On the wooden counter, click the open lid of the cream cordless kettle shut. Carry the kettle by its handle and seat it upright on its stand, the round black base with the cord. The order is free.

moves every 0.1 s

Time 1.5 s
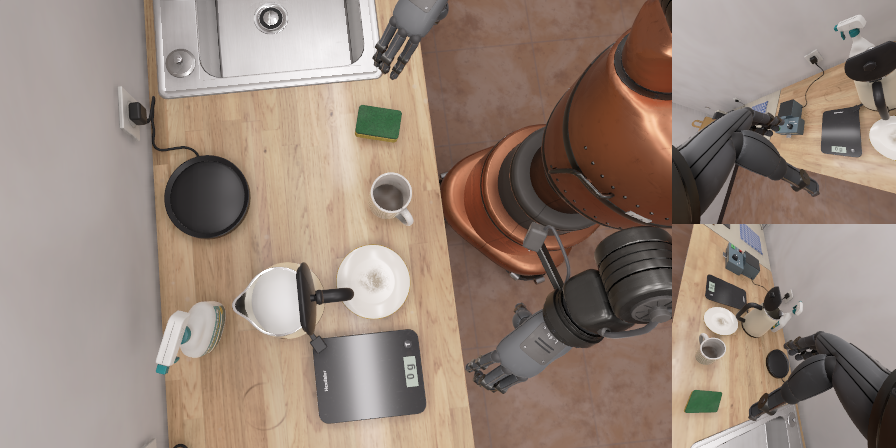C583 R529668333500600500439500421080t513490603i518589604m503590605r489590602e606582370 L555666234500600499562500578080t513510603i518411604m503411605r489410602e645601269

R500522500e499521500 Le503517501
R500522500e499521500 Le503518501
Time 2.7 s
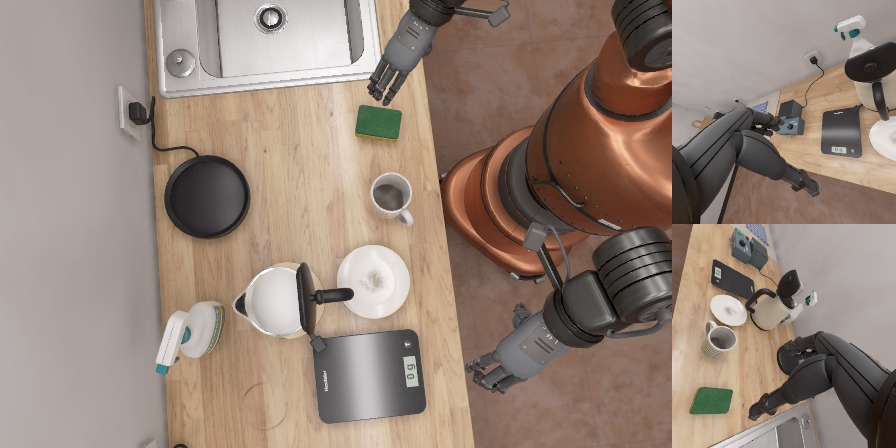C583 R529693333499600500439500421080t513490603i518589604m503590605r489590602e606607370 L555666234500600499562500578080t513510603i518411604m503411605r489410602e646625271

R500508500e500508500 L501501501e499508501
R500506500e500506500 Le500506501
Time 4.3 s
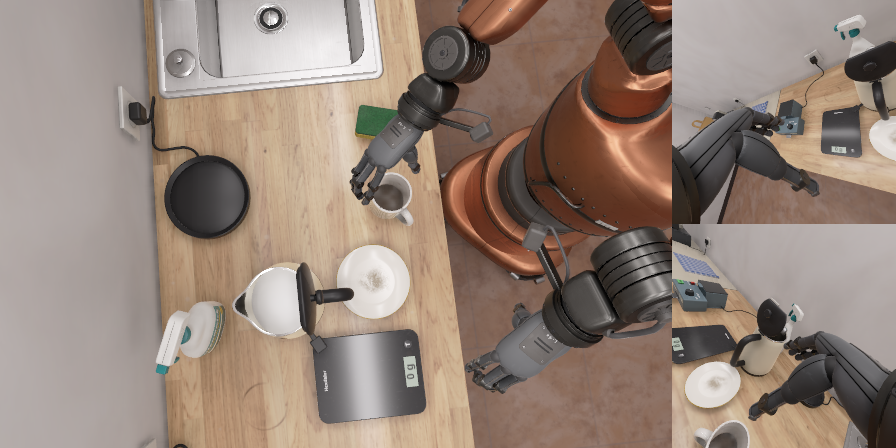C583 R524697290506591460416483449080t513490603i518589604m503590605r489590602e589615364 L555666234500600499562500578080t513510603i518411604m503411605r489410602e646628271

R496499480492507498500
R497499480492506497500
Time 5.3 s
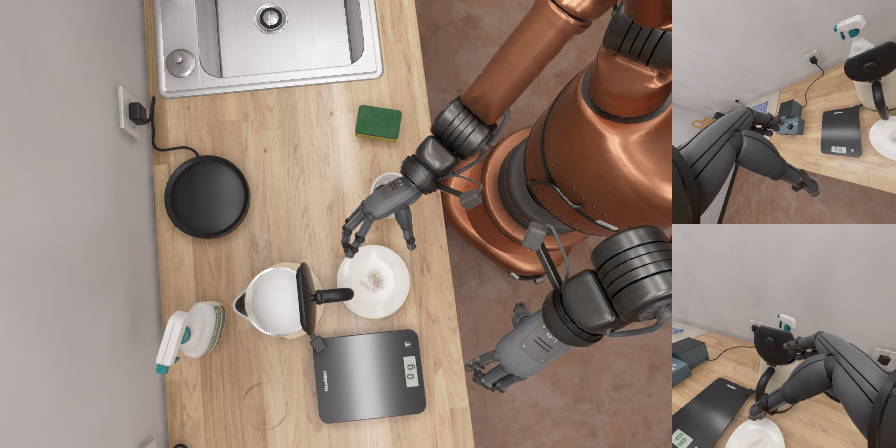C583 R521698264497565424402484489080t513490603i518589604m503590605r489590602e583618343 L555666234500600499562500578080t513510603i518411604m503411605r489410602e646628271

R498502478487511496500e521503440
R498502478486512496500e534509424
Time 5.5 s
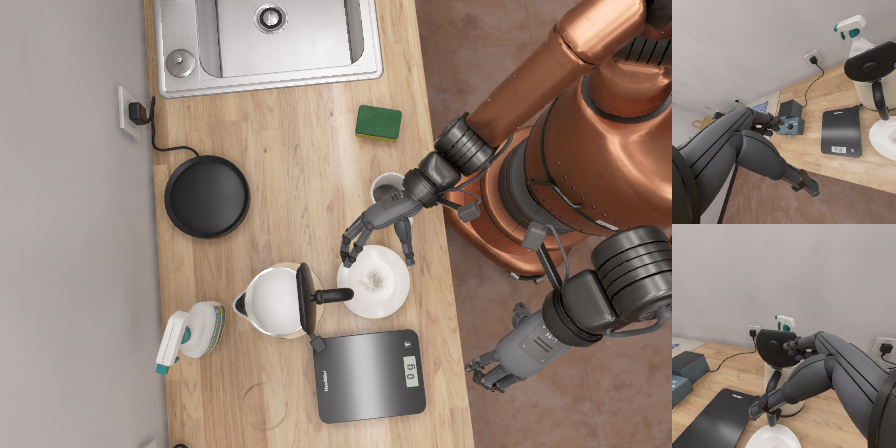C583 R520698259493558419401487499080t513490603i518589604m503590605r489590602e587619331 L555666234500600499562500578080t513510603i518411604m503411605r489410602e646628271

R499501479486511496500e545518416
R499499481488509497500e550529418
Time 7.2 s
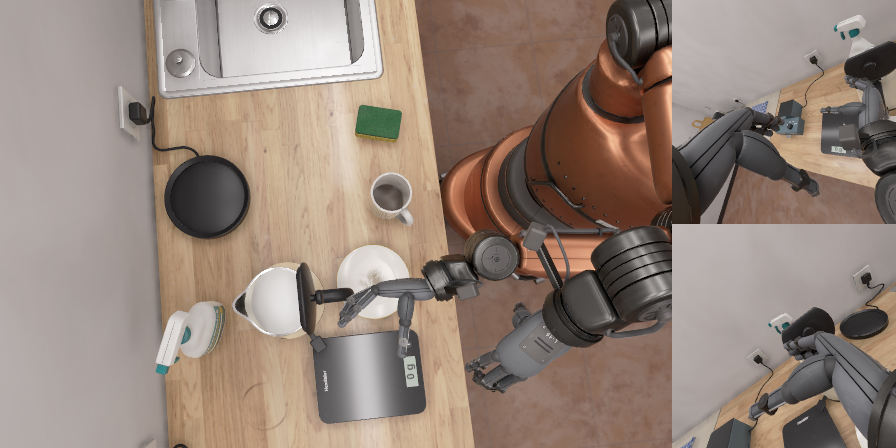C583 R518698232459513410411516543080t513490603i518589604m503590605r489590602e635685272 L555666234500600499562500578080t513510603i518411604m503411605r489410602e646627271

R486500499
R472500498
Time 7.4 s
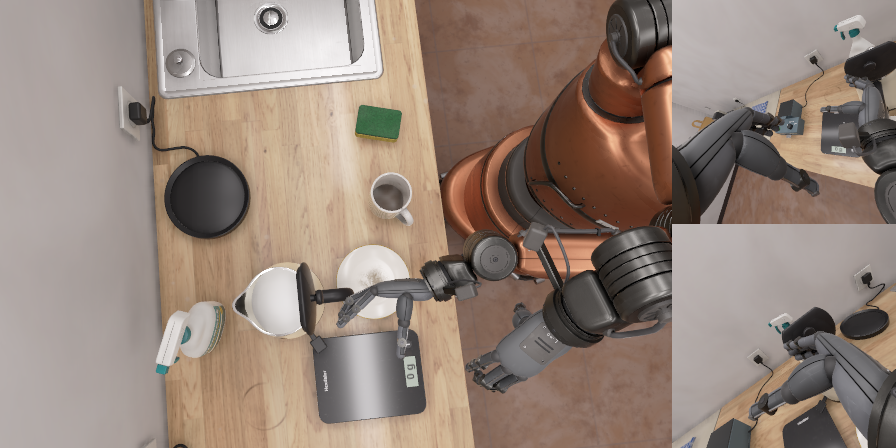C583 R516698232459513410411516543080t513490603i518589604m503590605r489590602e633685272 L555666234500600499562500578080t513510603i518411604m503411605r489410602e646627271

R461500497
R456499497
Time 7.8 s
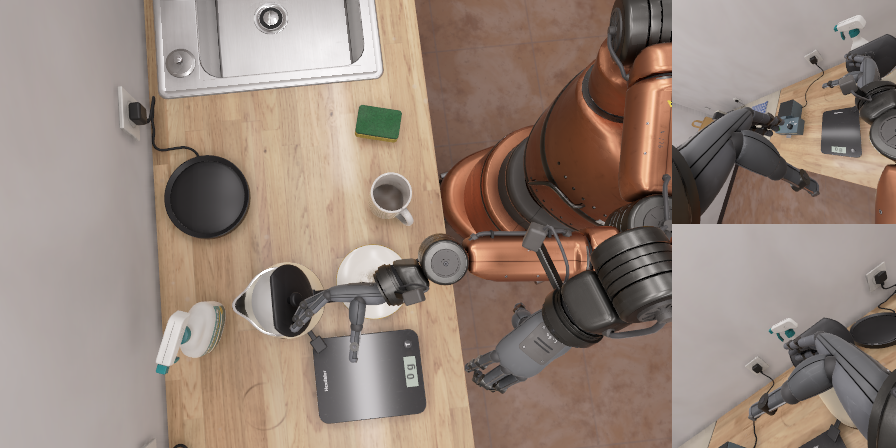C583 R497699230459513410411516543080t513490603i518589604m503590605r489590602e614684273 L555666234500600499562500578080t513510603i518411604m503411605r489410602e646627271

R456499497
R455500497
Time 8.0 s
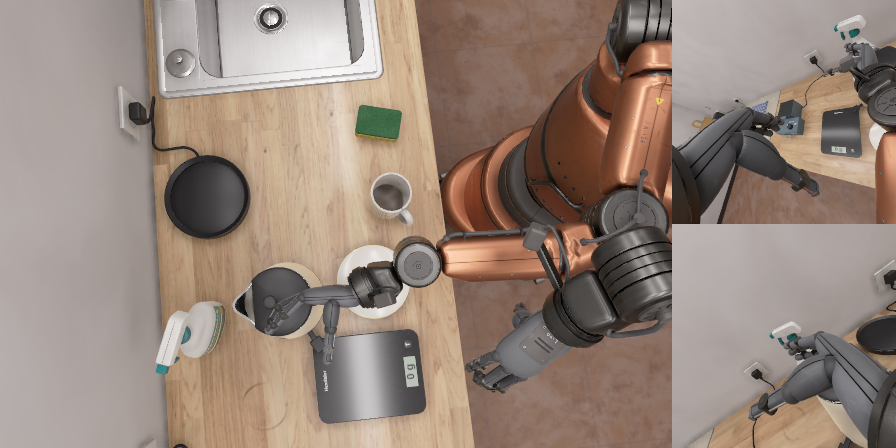C583 R488698229459513410411516543080t513490603i518589604m503590605r489590602e604684275 L555666234500600499562500578080t513510603i518411604m503411605r489410602e646627271

R457502497
R460505498
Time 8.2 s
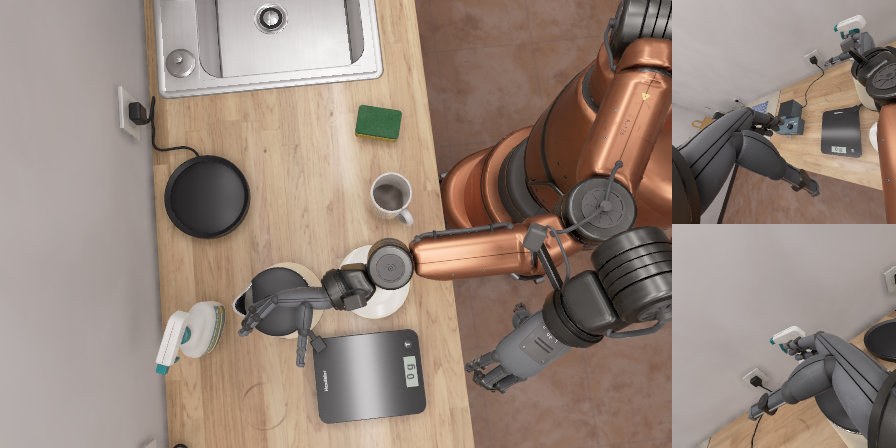C583 R478699228459513410411516543080t513490603i518589604m503590605r489590602e593684279 L555666234500600499562500578080t513510603i518411604m503411605r489410602e646627271

R471513498
R482521499
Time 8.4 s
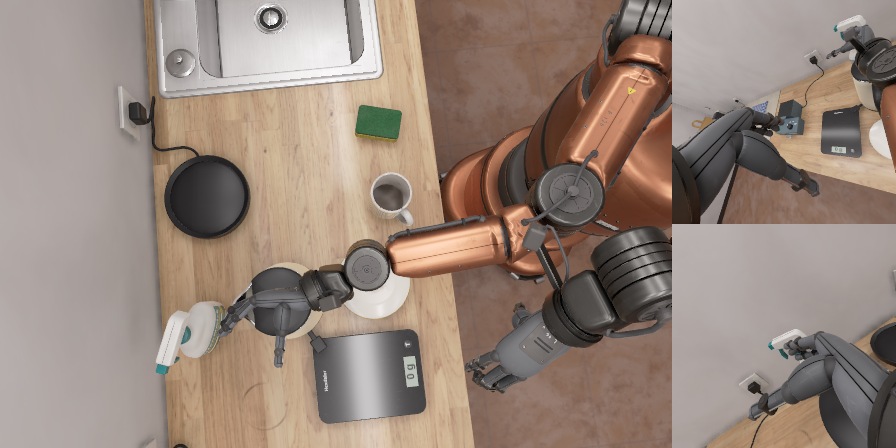C583 R471701227459513410411516543080t513490603i518589604m503590605r489590602e584685283 L555666234500600499562500578080t513510603i518411604m503411605r489410602e646627271

R492523499
R498519499
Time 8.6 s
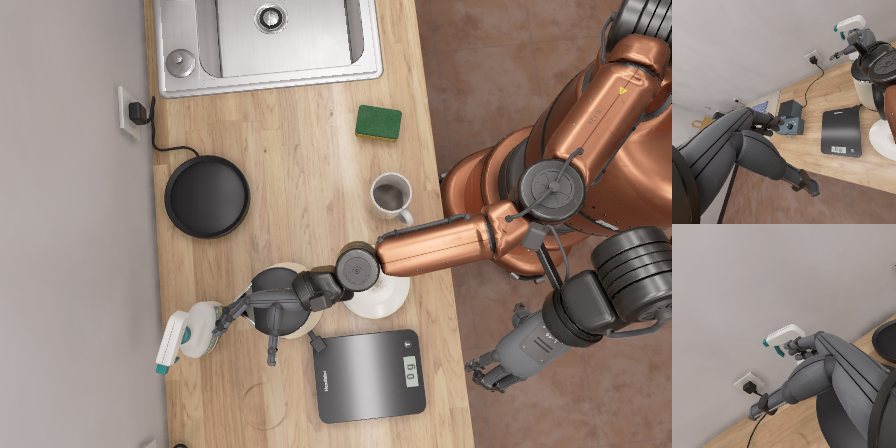C583 R468706227459513410411516543080t513490603i518589604m503590605r489590602e581689286 L555666234500600499562500578080t513510603i518411604m503411605r489410602e646627271

R501517499
R502514500
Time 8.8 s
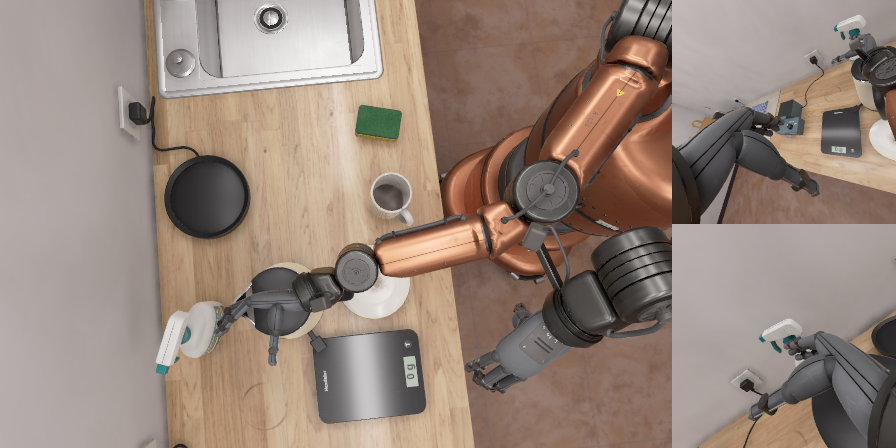C583 R469710227459513410411516543080t513490603i518589604m503590605r489590602e581692286 L555666234500600499562500578080t513510603i518411604m503411605r489410602e646627271

R501513501
R500515500499500499500
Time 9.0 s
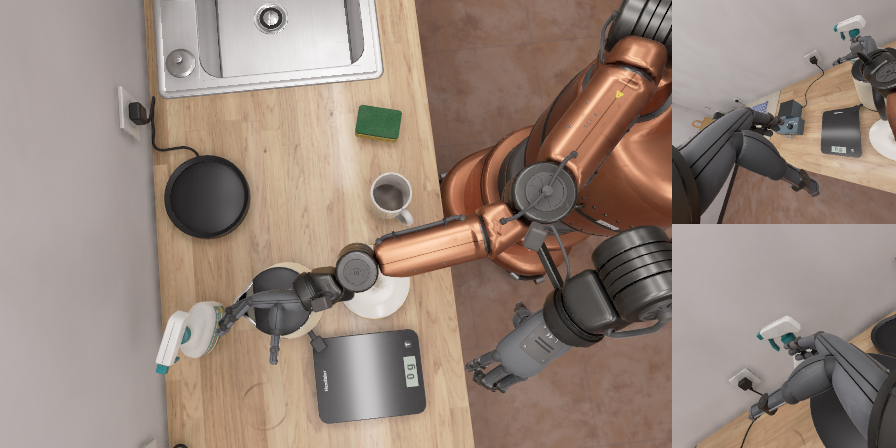C583 R469712227459513410411515543080t513490603i518589604m503590605r489590602e581694286 L555666234500600499562500578080t513510603i518411604m503411605r489410602e646627271

R500513500
R500512500
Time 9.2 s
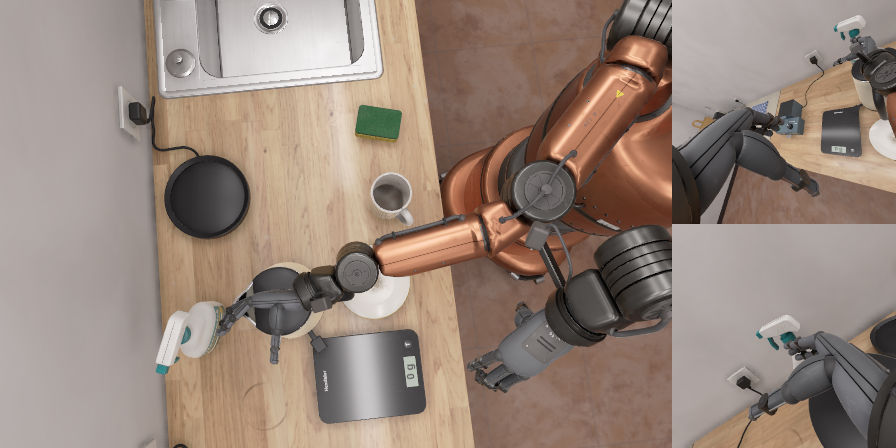C583 R469712227460515410411515542080t513490603i518589604m503590605r489590602e580694287 L555666234500600499562501578080t513510603i518411604m503411605r489410602e646627271

hold
hold
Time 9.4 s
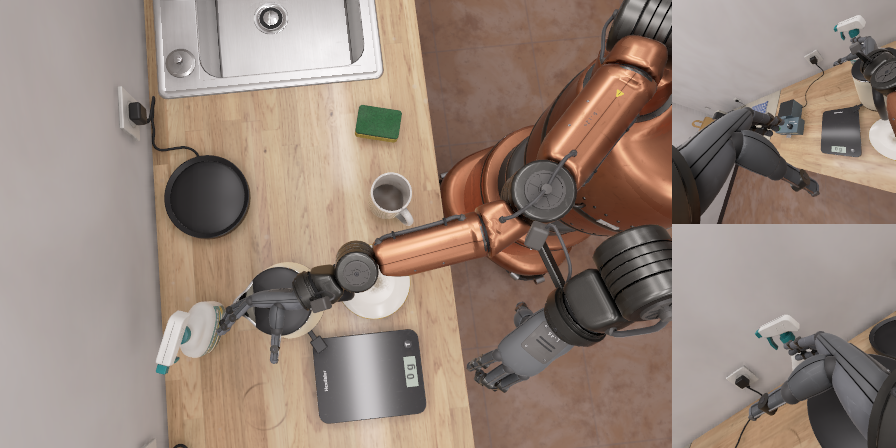C583 R469712227460516410411515542080t513490603i518589604m503590605r489590602e580694287 L555666234500600499562501578080t513510603i518411604m503411605r489410602e646627271

R500497499
R502484500
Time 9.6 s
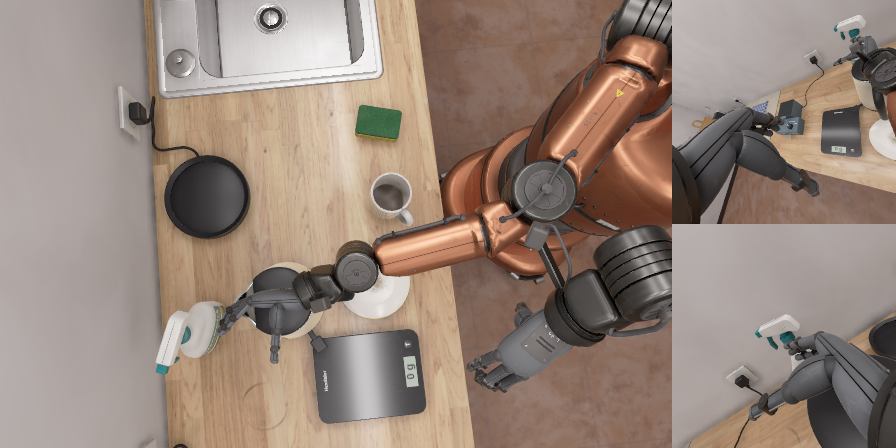C583 R469712227460516410411516542080t513490603i518589604m503590605r489590602e580693286 L555666234500600499562500578080t513510603i518411604m503411605r489410602e646627271

R513473505496506503500
R526472511498511505500e543498474
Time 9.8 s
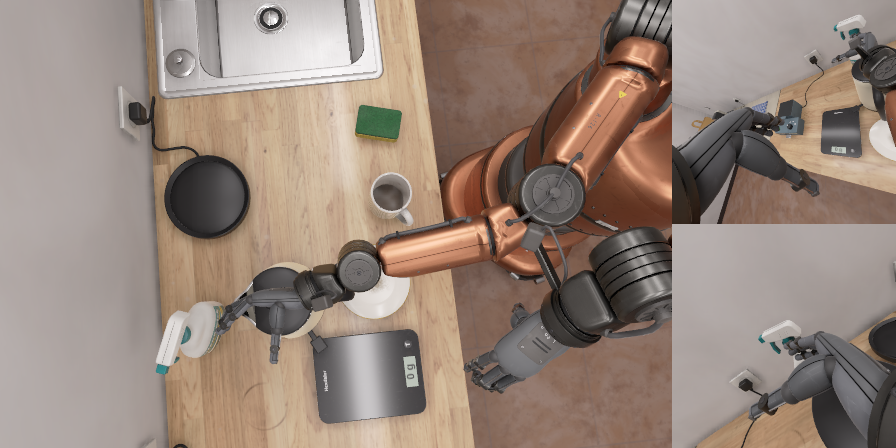C583 R470707228457514411412516545080t513490603i518589604m503590605r489590602e585691283 L554666234500600499562500578080t513510603i518411604m503411605r489410602e646627271

R538484515499515505500e557511474
R543497518499517506500e559515478
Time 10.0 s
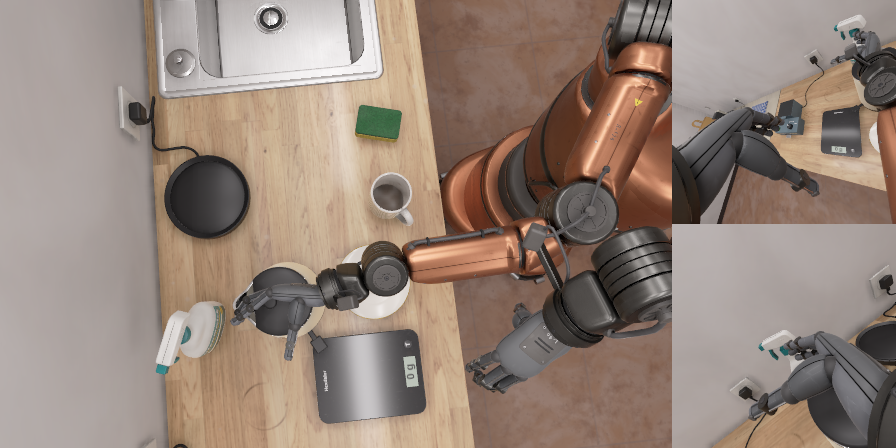C583 R478703232447512416417513554080t513490603i518589604m503590605r489590602e597693277 L555666234500600499562500578080t513510603i518411604m503411605r489410602e646628271

R544501520500518506500e560510484
R544505522501519505500
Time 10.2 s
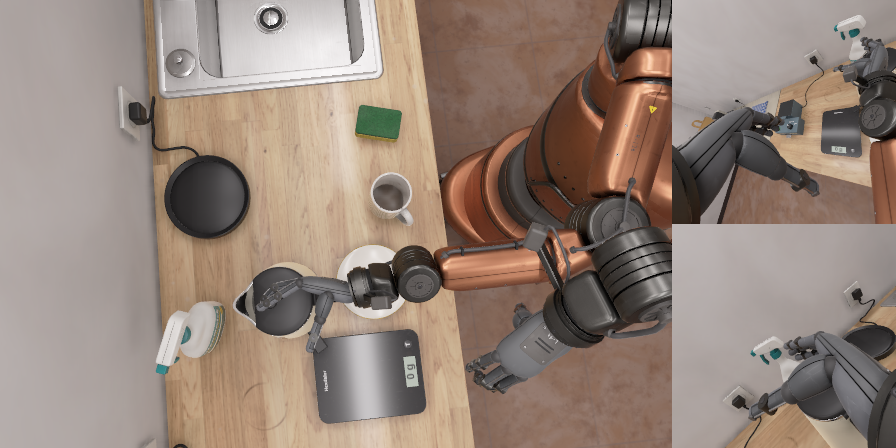C583 R487703237436509423424509564080t513490603i518589604m503590605r489590602e610695274 L555666234500600499562500578080t513510603i518411604m503411605r489410602e646628271

R545504521500518506500
R545508520501518506500e542481495
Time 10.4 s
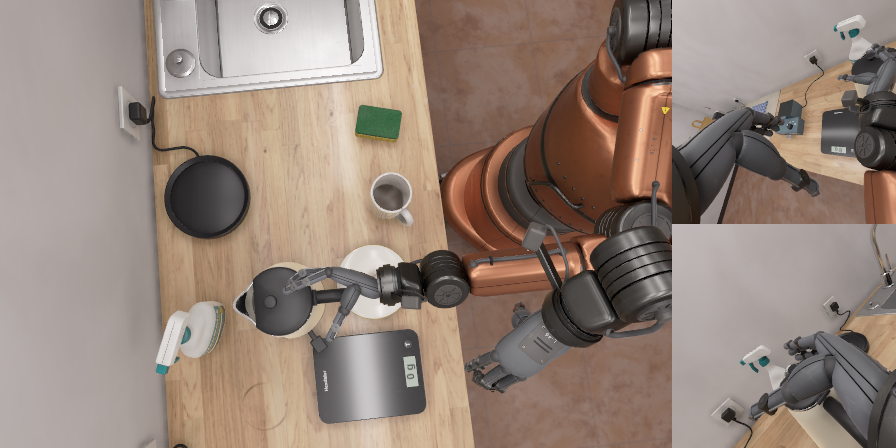C583 R496703242426506433433506574080t513490603i518589604m503590605r489590602e621693272 L555666234500600499562500578080t513510603i518411604m503411605r489410602e646628271

R542518519501518505500e533480498
R536529515501515505500e520488499 L500500500e500501500
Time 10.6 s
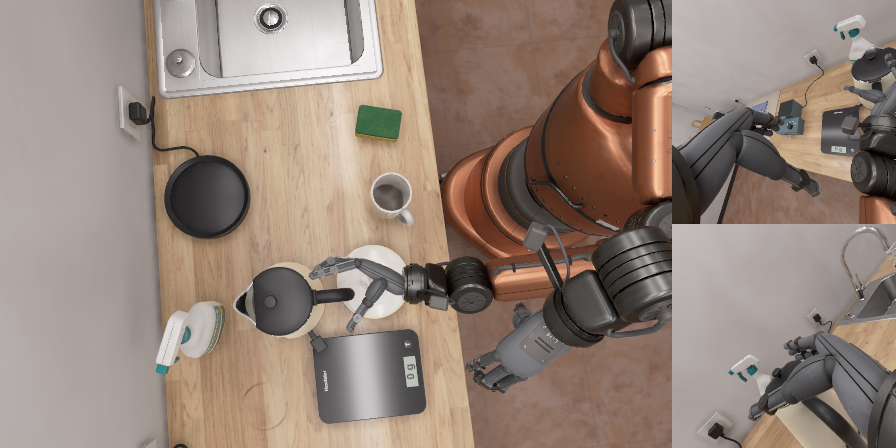C583 R505706246418502443443502582080t513490603i518589604m503590605r489590602e628689272 L555666234500600499562500578080t513510603i518411604m503411605r489410602e646627271

R523543510501510503500e504502500
R511551505501505501500e490511500
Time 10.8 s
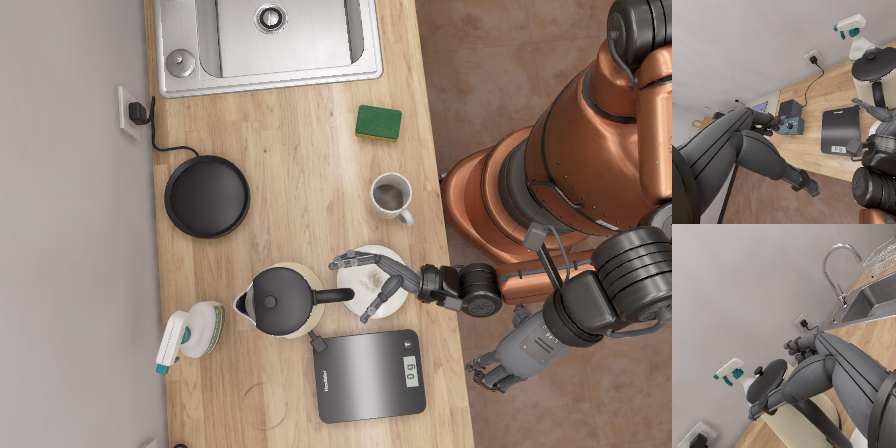C583 R510715249414500450450500586080t513490603i518589604m503590605r489590602e630690272 L555666234500600499562500578080t513510603i518411604m503411605r489410602e646628271

R503553502500502500500e483517501
R500552501e480520502
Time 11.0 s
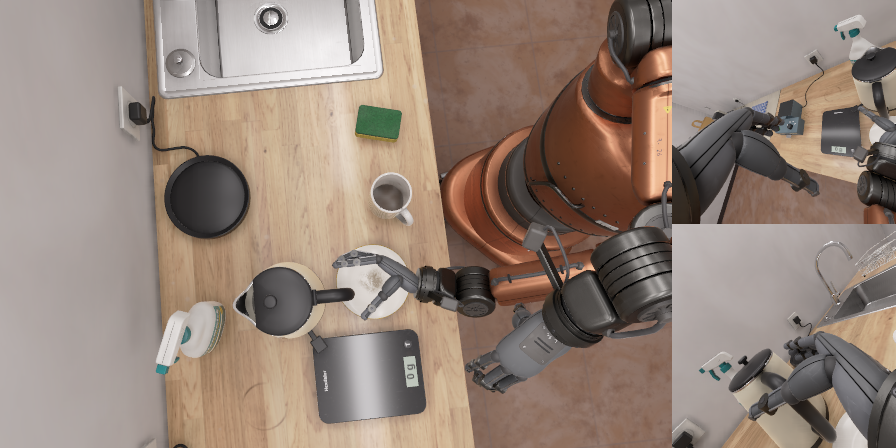C583 R511727250413500451451500587080t513490603i518589604m503590605r489590602e626693272 L555666234500600499562500578080t513510603i518411604m503411605r489410602e646628271

R499542500e479516502
R499529500e483511502
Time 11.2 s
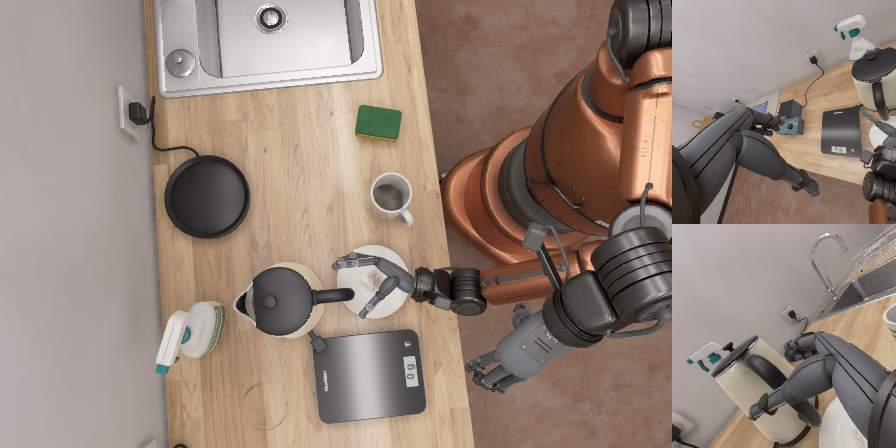C583 R511736250413500451451500587080t513490603i518589604m503590605r489590602e622697273 L555666234500600499562500578080t513510603i518411604m503411605r489410602e646628271

R500515500e490505501
Re496501500
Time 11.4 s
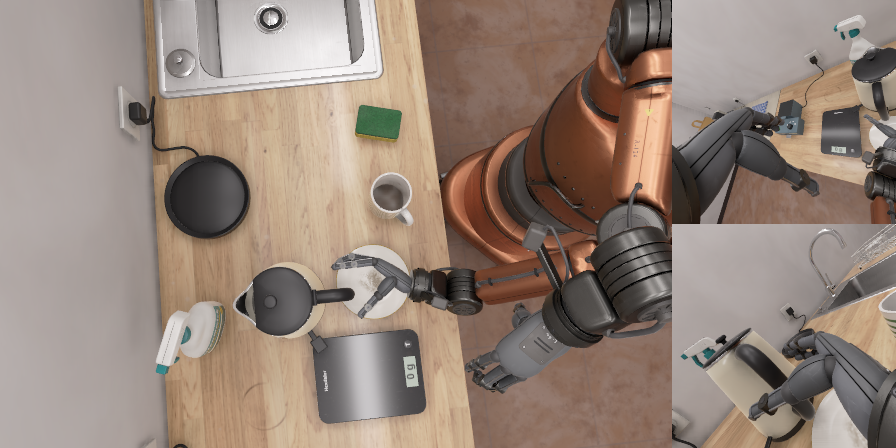C583 R511740250413500451451500587080t513490603i518589604m503590605r489590602e620698273 L555666234500600499562500578080t513510603i518411604m503411605r489410602e646628271

hold
R500499501
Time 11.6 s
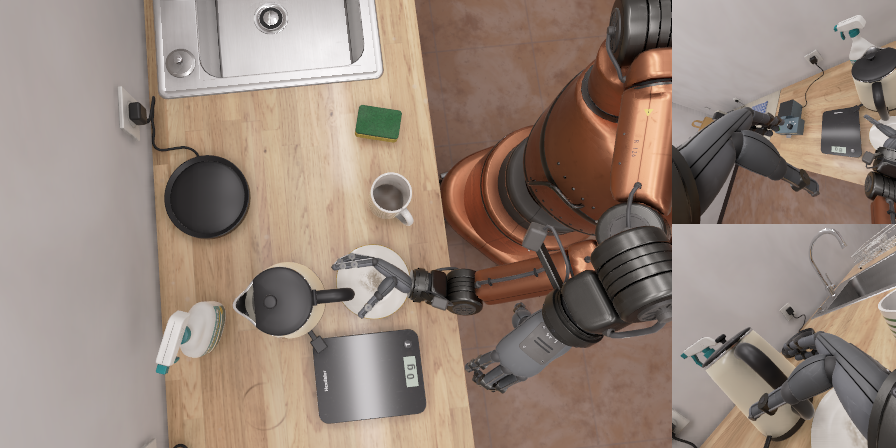C583 R511740250413500451451500587080t513490603i518589604m503590605r489590602e619698273 L555666234500600499562500578080t513510603i518411604m503411605r489410602e646628271

R499499500
R493499496
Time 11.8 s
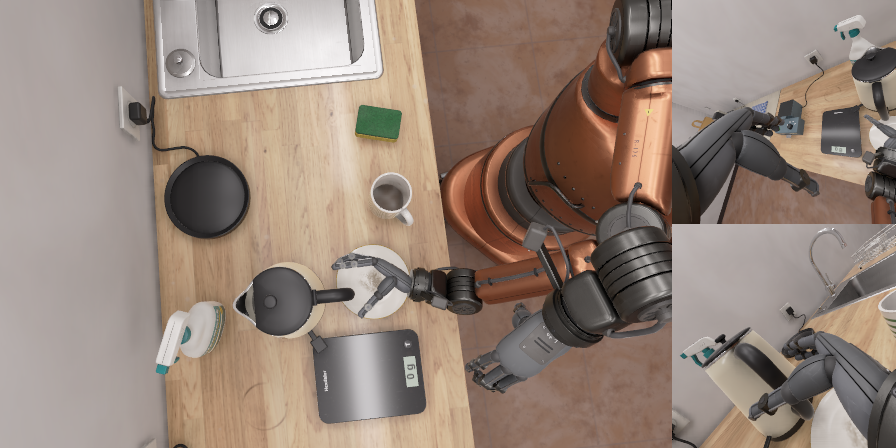C583 R511740250413500451451500587080t513490603i518589604m503590605r489590602e619698273 L555666234500600499562500578080t513510603i518411604m503411605r489410602e646628271

R487499492500501500500
R485500491
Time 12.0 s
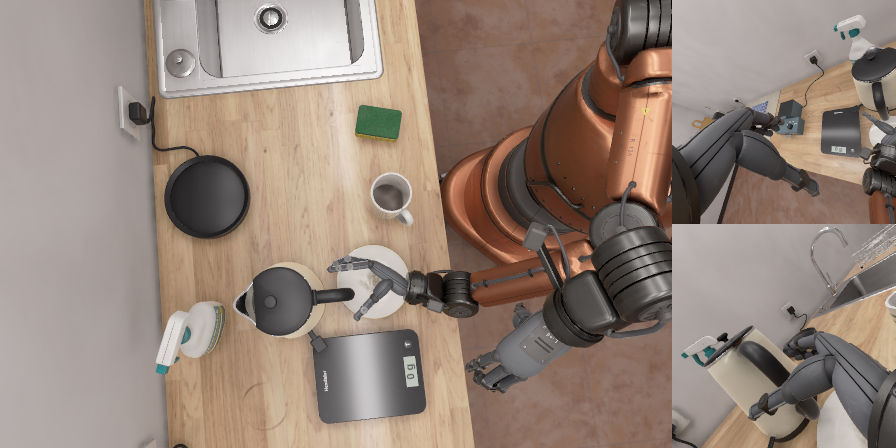C583 R508740248412500452452500588080t513490603i518589604m503590605r489590602e616698273 L555666234500600499562500578080t513510603i518411604m503411605r489410602e646628271

R487500491
R493500495
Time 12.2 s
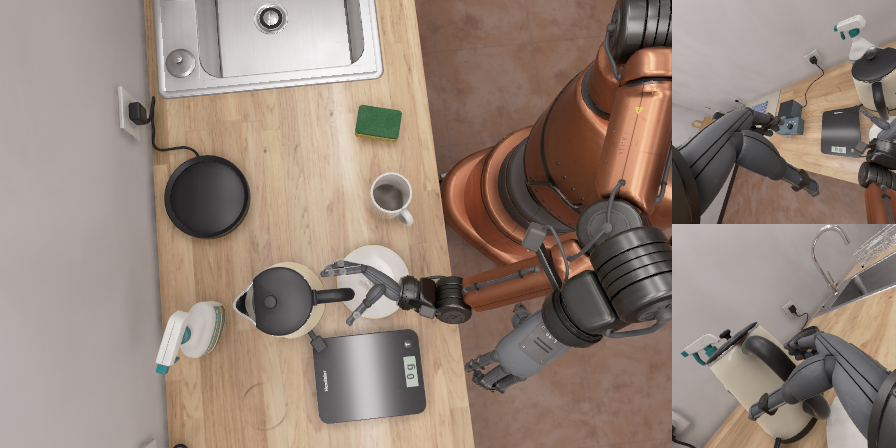C583 R505740246412500452452500588080t513490603i518589604m503590605r489590602e612698274 L555666234500600499562500578080t513510603i518411604m503411605r489410602e646628271

hold
hold
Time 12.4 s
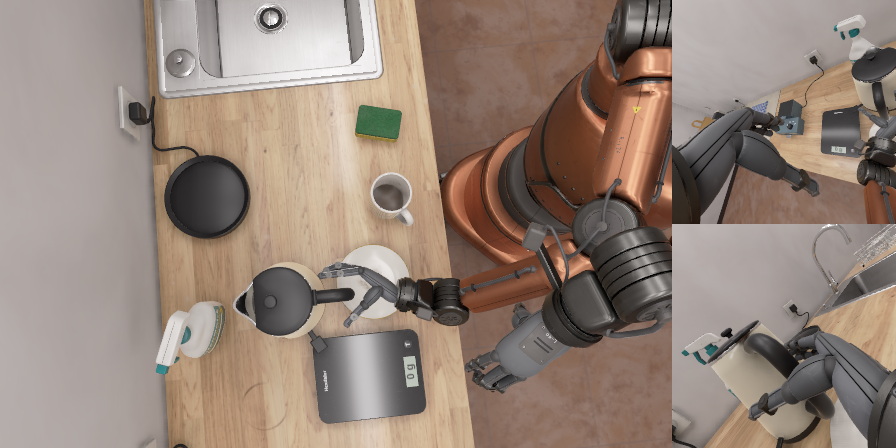C583 R504740245412500452452500588080t513490603i518589604m503590605r489590602e611699274 L555666234500600499562500578080t513510603i518411604m503411605r489410602e646628271

hold
R500500500i500498500m500493500r500494500
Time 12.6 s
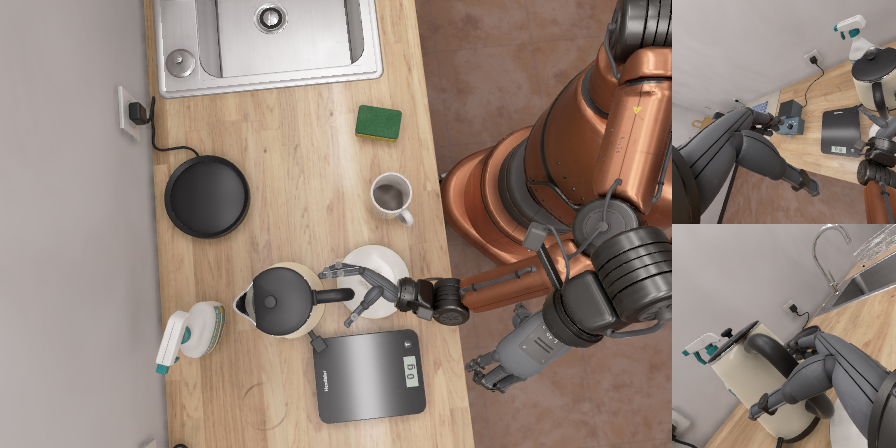C583 R504740245412500452452500588080t513490603i518589604m503589605r489590602e611699274 L555666234500600499562500578080t513510603i518411604m503411605r489410602e646628271

Ri500495502m500482501r500487502
Ri501481504m500482501r499481502
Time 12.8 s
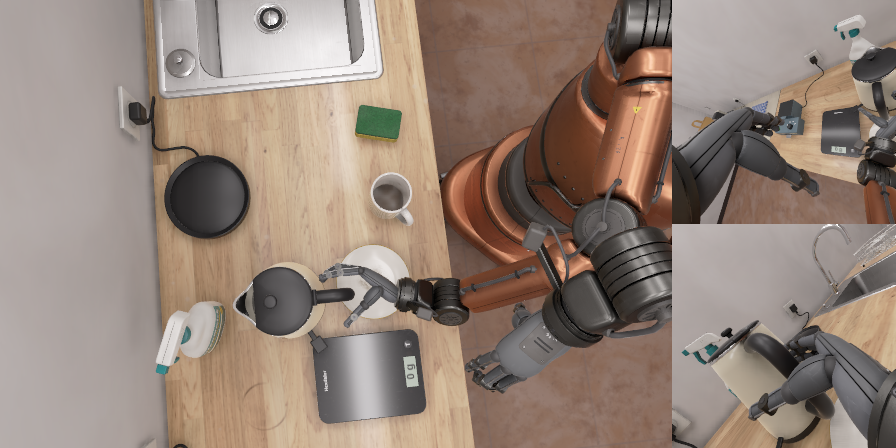C583 R504740245412500452452500588080t513490603i518586605m503578606r489581603e611699274 L555666234500600499562500578080t513510603i518411604m503411605r489410602e646628271

Ri502481503m499487502r497481501
Ri502481502m500482497r498482499
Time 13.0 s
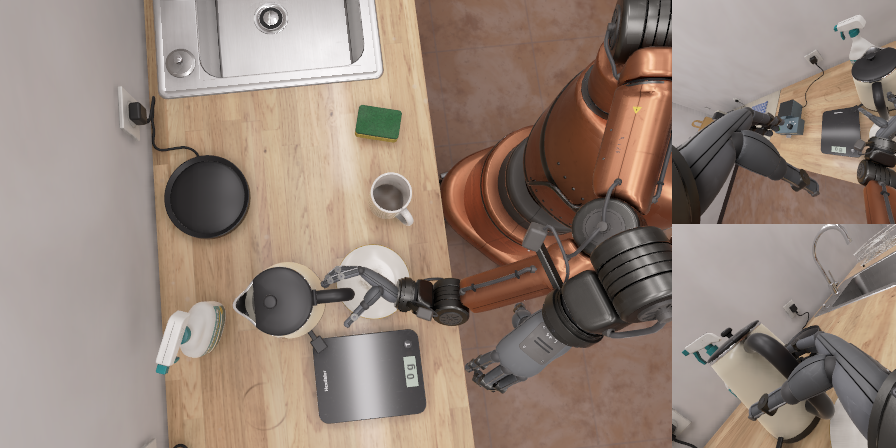C583 R504740245412500452452500588068t513490603i519571608m503571607r488569604e611699274 L555666234500600499562500578080t513510603i518411604m503411605r489410602e646628271

Ri501481499m500482496r500482497
Ri500481498m501483495r502483496
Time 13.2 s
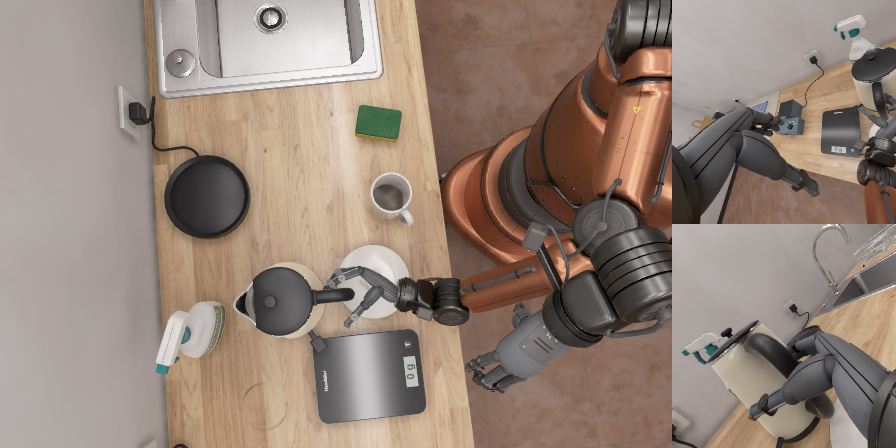C583 R504740245412500452452500588056t513489603i520560608m503557604r488558602e611699274 L555666234500600499562500578080t513510603i518411604m503411605r489410602e646628271

Ri499482496m501484493r502484494
Ri498482495m501485492r502484493
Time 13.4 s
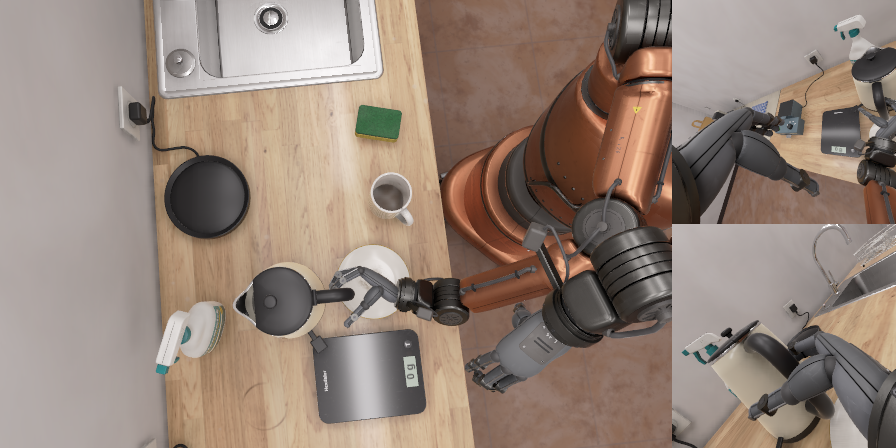C583 R504740245412500452452500588046t513489603i519548605m504548600r489548599e611699274 L555666234500600499562500578080t513510603i518411604m503411605r489410602e646628271

Ri498484493m500486491r502485492
Ri498488494m500487490r502486491
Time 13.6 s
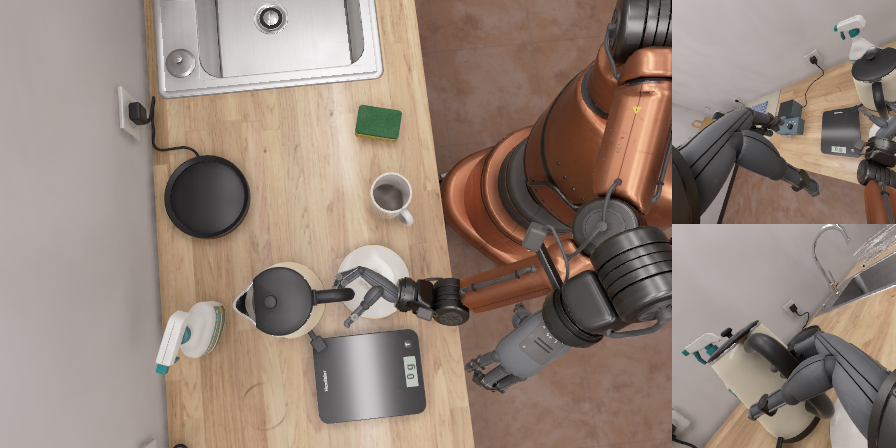C583 R504740245412500452452500588036t513490603i518538601m504539594r490538594e611699274 L555666234500600499562500578080t513510603i518411604m503411605r489410602e646628271

Ri499493495m500488489r502488490
R499499500i499492494m500489488r502489489
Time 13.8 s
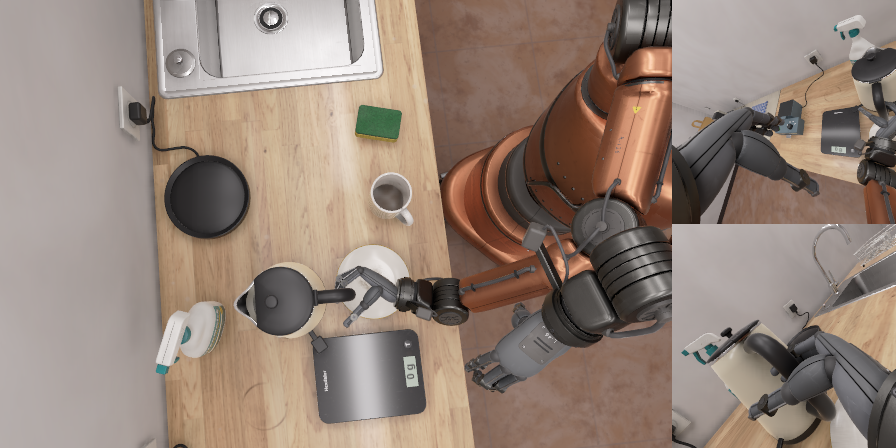C583 R504740245412500452452500588031t513489603i517534598m504533588r491531588e611699274 L555666234500600499562500578080t513510603i518411604m503411605r489410602e646628271

R494499498i499494495m498490488r502490488
R489499496i499496495m498492487r502491487
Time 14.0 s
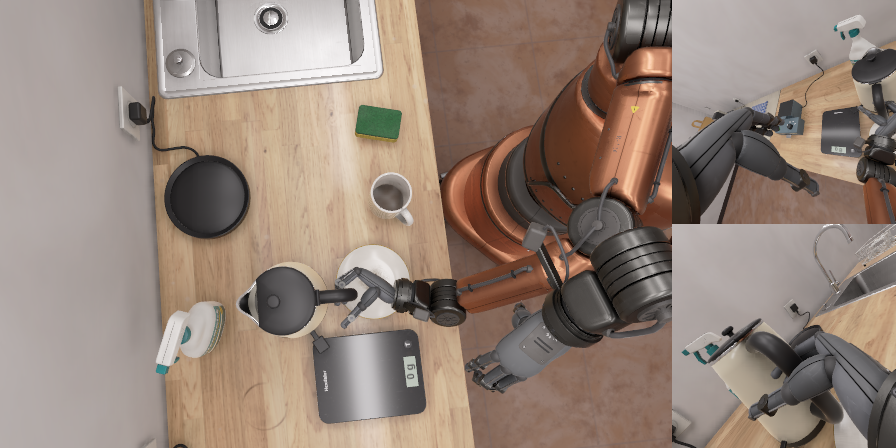C583 R502740245412500452452500588026t513490603i516530595m503526580r493525580e609699275 L555666234500600499562500578080t513510603i518411604m503411605r489410602e646628271

R487500495i500498496m499493486r501492487
R488500495i500499497m501497490r500495489
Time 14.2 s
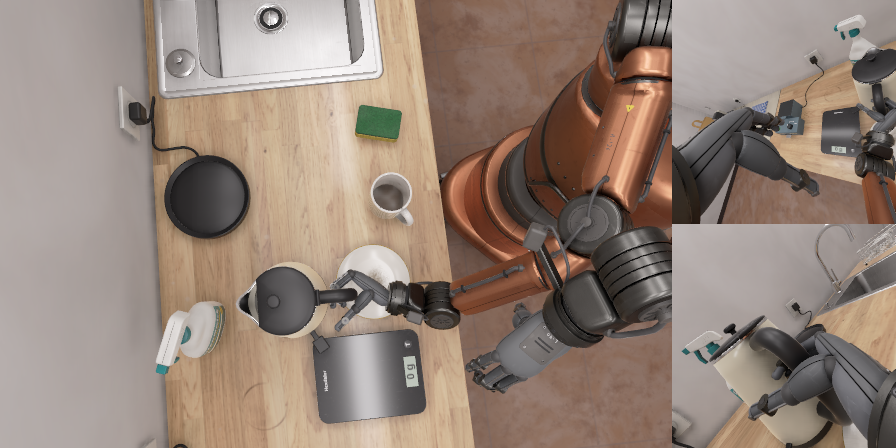C583 R499740243412500452452500588023t513490603i516528592m503522572r493520572e606700276 L555666234500600499562500578080t513510603i518411604m503411605r489410602e646628271

R491500495i500499496m502500493r500499492
R493499495i500498496m501502496r500501495
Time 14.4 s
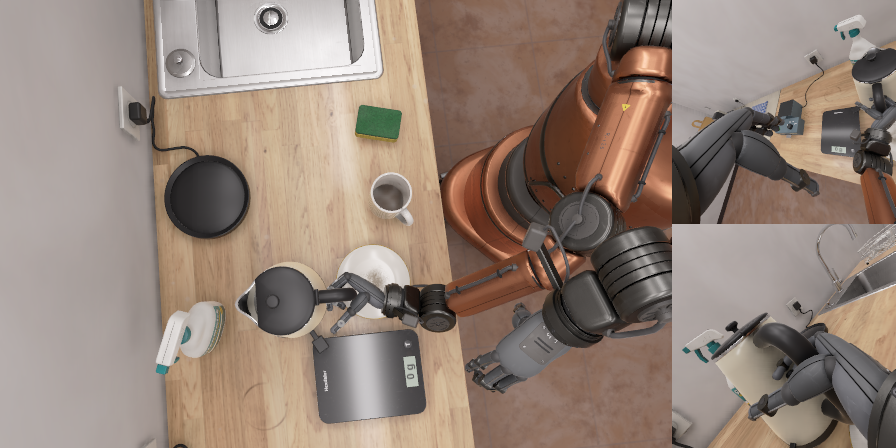C583 R498740242412500452452500588023t513489603i516528590m504523568r493519567e603701276 L555666234500600499562500578080t513510603i518411604m503411605r489410602e646628271

R496499497i500498495m501503496r500502496
R498499500500500501500i500498495m500503496r500502495
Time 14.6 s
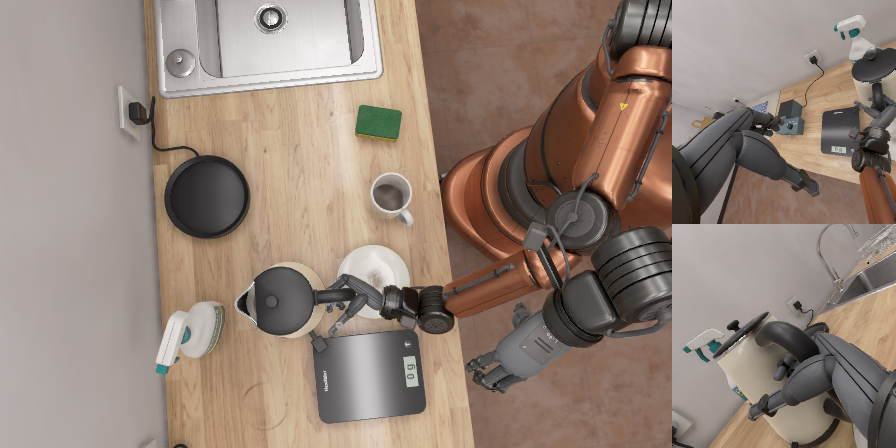C583 R497740242412500452452500588023t513489603i516526587m504524565r493520564e602701277 L555666234500600499562500578080t513510603i518411604m503411605r489410602e646628271

R501494500500500505500i500499495m500503496r500502495
R502489500500500510500i499499495m500503496r500502495
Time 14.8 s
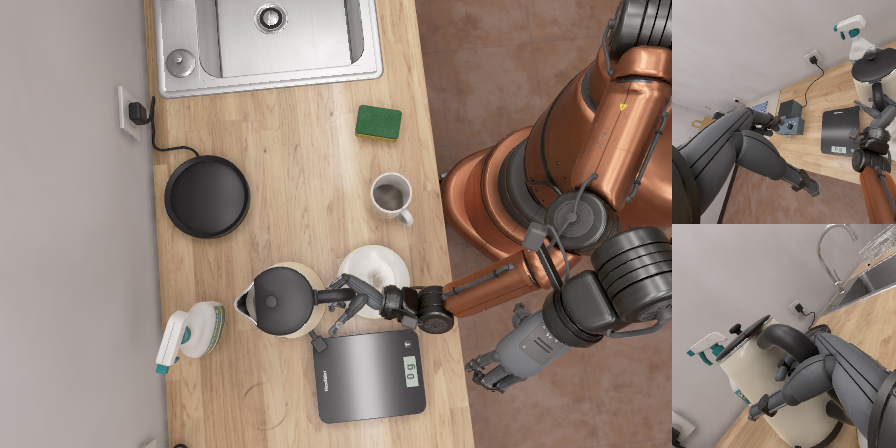C583 R497738242412496452452498588024t513489603i516525583m504526563r493522561e602702277 L555666234500600499562500578080t513510603i518411604m503411605r489410602e646628271

R503485500499500514500i499499495m500503496r499502496
R504481500499500516500i500499495m500503496r499503496
